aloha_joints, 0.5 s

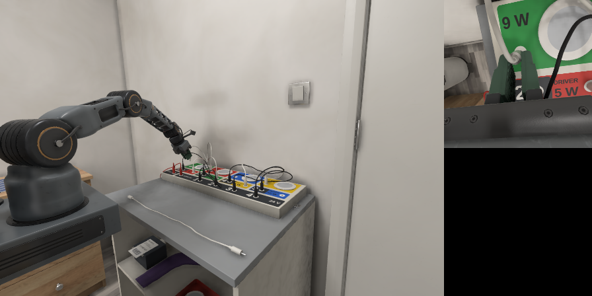R joints -26 66 52 -23 34 41, 715 268 885, 54 2 -84, 1 -100 -1, 12. Torso joints 512. Base. Camera -15 -639 1140, 74 65 -18, 66 -75 -3
[-0.446, 1.152, 0.908, -0.398, 0.591, 0.717, 0.12, 0.512, 0.000, 0.000, 0.000]

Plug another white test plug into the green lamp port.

[-0.446, 1.188, 0.897, -0.413, 0.568, 0.736, 0.00, 0.512, 0.000, 0.000, 0.000]
